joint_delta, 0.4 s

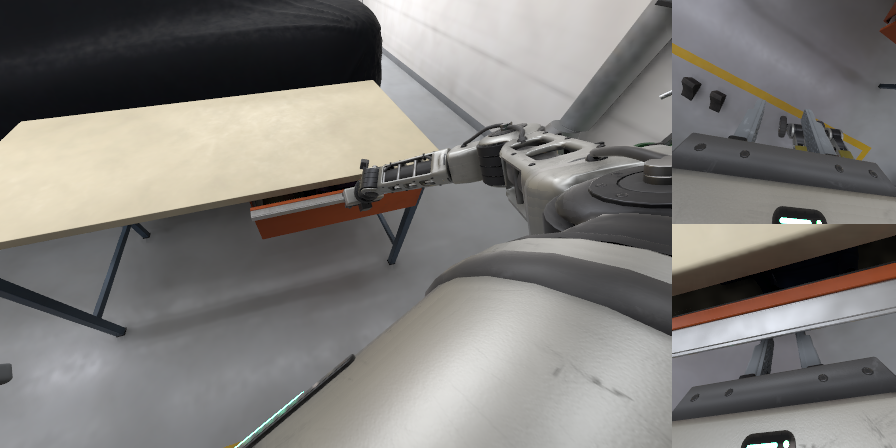R joints 53 55 -92 73 43 -36 67, 512 -418 120, 46 -16 -87, -34 -94 0, 30. L joints 113 79 -113 137 80 -78 55, 349 277 394, 26 -2 -97, -7 -100 0, 50. Torso joints 447. Base. Head -35 52. Camera 101 -44 704, 51 -36 -78, -58 -81 0

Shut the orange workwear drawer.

R510485502466523509471500 B500500500
